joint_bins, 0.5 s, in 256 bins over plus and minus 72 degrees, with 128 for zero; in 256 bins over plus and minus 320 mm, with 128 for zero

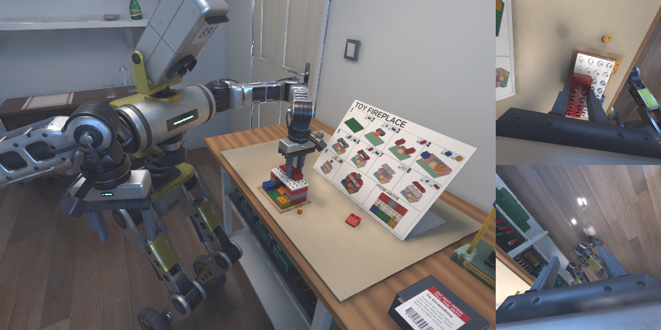R joints 149 81 -122 128 114 -106 98, 289 -321 223, 0 0 -100, -77 -64 0, 73. L joints 87 59 -84 121 -88 94 34, 368 221 101, -3 0 -100, -48 -88 1, 31. Torso joints 342. Base. Camera 673 -489 588, -48 70 -52, 82 57 1

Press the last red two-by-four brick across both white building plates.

128 128 128 128 128 128 128 168 128 126 128 128 128 128 130 41 128 128 128 128
